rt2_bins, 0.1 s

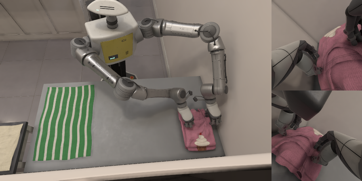R 720 261 852, 23 16 -96, 97 -10 21, 29, tips 15 28 134, 25 73 135, 6 73 135, -11 68 132. L 771 400 861, 21 10 -97, -98 5 -21, 39, tips 14 -23 134, 25 -78 135, 6 -79 135, -11 -80 131. Base. Camera 805 -198 1844, -40 21 -89, 41 91 3

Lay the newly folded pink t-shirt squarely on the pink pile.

0 129 128 128 129 128 129 183 128 128 128 128 128 128 128 128 128 128 128 128 129 128 126 128 128 128 159 128 128 128 128 128 128 128 128 128 128 128 128 128 128 128
